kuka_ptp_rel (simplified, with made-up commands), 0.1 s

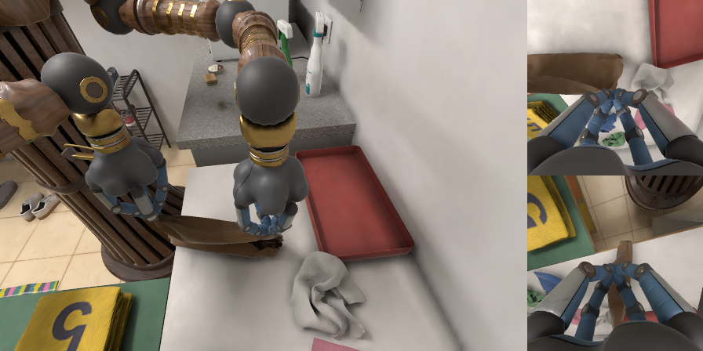R joints 62 92 -85 138 93 -96 23, 473 -245 984, 1 -7 -100, 59 81 -5, 0, tips 0 -10 178, 11 2 179, -2 6 179, -12 -3 177. L joints -2 90 -84 64 88 -91 -60, 739 -199 984, 1 -7 -100, 59 81 -5, 5, tips 0 9 180, 7 -3 180, 1 -15 177, -7 -3 180. Torso joints 252. Base. Camera 834 -444 1419, -26 62 -74, 94 33 -5

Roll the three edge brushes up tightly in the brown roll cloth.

L: GRIP(0.0)
